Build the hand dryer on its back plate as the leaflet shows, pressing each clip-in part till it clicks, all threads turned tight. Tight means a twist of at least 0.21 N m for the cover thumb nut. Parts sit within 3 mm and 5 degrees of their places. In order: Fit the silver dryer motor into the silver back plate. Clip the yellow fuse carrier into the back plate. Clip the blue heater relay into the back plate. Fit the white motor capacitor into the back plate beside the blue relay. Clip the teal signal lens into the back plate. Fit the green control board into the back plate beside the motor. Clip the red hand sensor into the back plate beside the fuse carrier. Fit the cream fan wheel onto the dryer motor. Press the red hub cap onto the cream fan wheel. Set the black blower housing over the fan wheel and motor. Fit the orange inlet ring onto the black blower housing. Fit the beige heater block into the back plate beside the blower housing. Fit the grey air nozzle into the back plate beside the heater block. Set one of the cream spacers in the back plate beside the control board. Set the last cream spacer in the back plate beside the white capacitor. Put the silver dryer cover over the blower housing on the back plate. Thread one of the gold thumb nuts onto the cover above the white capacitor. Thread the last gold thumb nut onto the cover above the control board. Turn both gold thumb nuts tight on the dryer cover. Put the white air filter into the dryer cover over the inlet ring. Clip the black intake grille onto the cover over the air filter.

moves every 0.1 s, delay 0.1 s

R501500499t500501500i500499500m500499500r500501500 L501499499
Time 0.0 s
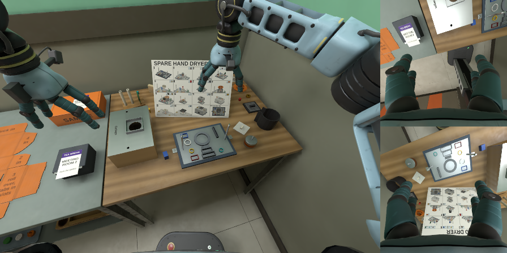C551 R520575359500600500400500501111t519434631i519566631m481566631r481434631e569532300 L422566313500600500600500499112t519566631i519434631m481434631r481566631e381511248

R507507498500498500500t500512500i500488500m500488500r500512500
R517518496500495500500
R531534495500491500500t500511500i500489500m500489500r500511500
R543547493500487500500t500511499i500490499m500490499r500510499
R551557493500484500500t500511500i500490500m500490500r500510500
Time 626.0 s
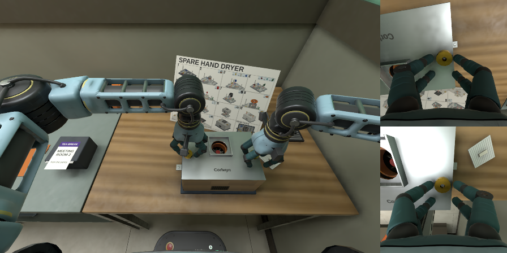C551 R548607307500600500598500520035t518474631i519525631m481525631r481475631e614542268 L494607316500600501401500516035t519525631i519474631m481475631r481525631e419548304

R509500506500425499500e503501496
R508499507500425499500e501500498
R506499508500425500500
R505499510500425500500
R502499510500424500500
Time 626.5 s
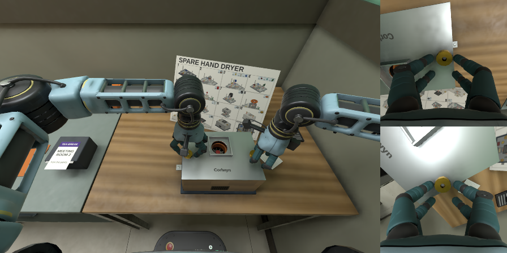C551 R552607310500600501534500594035t518474631i519525631m481525631r481475631e614543267 L494607316500600501401500516035t519525631i519474631m481475631r481525631e419548304

R500499511500424499500e495496508
R497499511500425499500
R494499510500425499500
R494500507500437500500
R495500504500459500500
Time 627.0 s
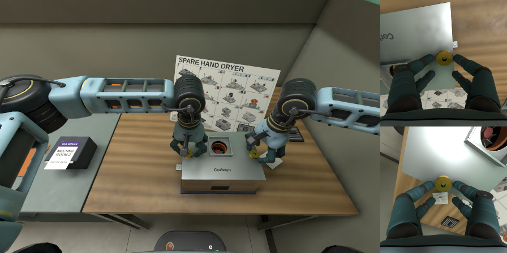C551 R551607314500600500438500578035t518474631i519525631m481525631r481475631e613542270 L494607316500600501401500516035t519525631i519474631m481475631r481525631e419548304

hold
hold
R499499499
hold
Rt500506500i500494500m500495500r500505500 Lt500494500i500505500m500505500r500496500
R499498498500504500500 L500500499500504499500
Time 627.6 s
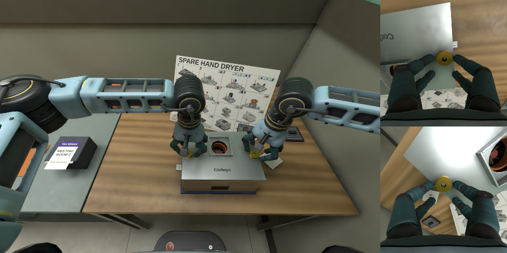C551 R550607315500600500425500567034t518474631i519525631m481525631r481475631e612542271 L494607316500600501401500516035t519525631i519474631m481475631r481525631e419548304

R499498497500511500500t500506500i500494500m500495500r500505500 L501500499499511499500t500494500m500506500r500496500
R501498494500530500500t500501500i500497500m500495500r500505500 L504500497499530499500t500500499i500504500m500506499r500496500
R503498492500550500500t500509497i500487496m500489496r500511496e504499494 L507500495500550500500i500504500m500505500r500496500
R503499490500565500500t500525489i500465482m500467483r500533483e504498493 L508500493500565500500i500505500r500496500
R502499488500572500500t500536478i500451462m500455464r500545464 L508500491501572500500t500499500i500501500m500501500r500499500
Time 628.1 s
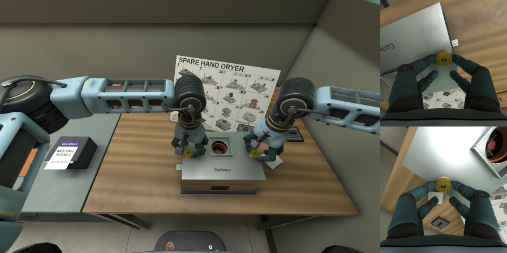C551 R551607313500600500452500588023t518480631i519520631m481515630r481486630e613542269 L496607316500600500412501548026t519522631i519480631m481483631r481519631e420549304

R500499487500575500500t500539473i500448452m500459461r500541461 L506500490500574499500t500482493i500524489m500524488r500477489
R498499487500575500500t500536476i500450457m500466469r500534469 L504499489500575499500t500466483i500544470m500542469r500458471
R495499488500575500500t501534479i500451459m500468472r500532472 L502499488500575499500t500459473i500552451m500547453r500453455
R493499489500575500500i500451460e499497501 L500499487501575500500t500461474m500537461r500462462
R491499491500576500500e499495503 L497499487501575500500t500461474i500552450m500537462r500461462
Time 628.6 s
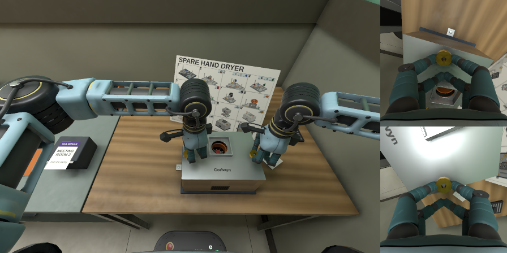C551 R551607309500600500549500587020t518482630i519519631m481505625r481496625e614542267 L498607312501600499495501600021t519519629i519482631m481497625r481506626e421549304

R490498492500576500500i500452460e496495506 L495499488501575500500
R488499495500576500500e496496508 L492499489500575500500
R488499497500575500500e494496510 L491499491500575500500
R487499500500575500500e494496511 L489499493500575500500
R488499502501575500500e493495511 L488499495500576499500
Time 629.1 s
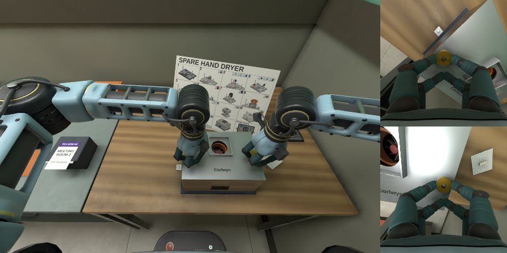C551 R547607307501600500600499502020t519482630i519519631m481505625r481496625e612541270 L496607308500600500583500556020t519518629i519482631m481497625r481506626e419550304

R488499504501576501500e492496511 L488499498500576499500
R490499506501576500500e492496511 L488499500500576499500
R492499508501576501500e493495509 L488499502501575499500
R493499509501575500500e493497510 L489499505501575499500
R496499510501575500500t499533480m500468473r500532473e494497508 L491499507501575499500
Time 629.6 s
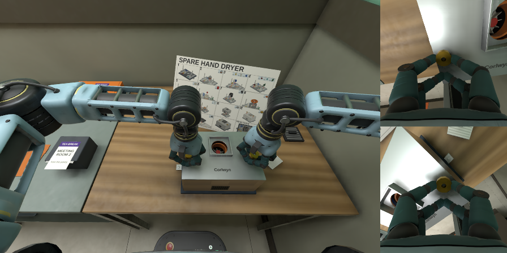C551 R543607309500600500553500415020t519482630i519519631m481505625r481496625e610539274 L491607307500600500590500457020t519518629i519482631m481497625r481506626e415550303

R498499511501575500500e496498506 L492499508500575499500
R500499511501575500500e496498505 L495499510500575499500
R502498510501575500500e497497503 L497499511500576499500
R505498509501575500500 L500499511500576499500
R507499508501576500500 L502499511500576499500
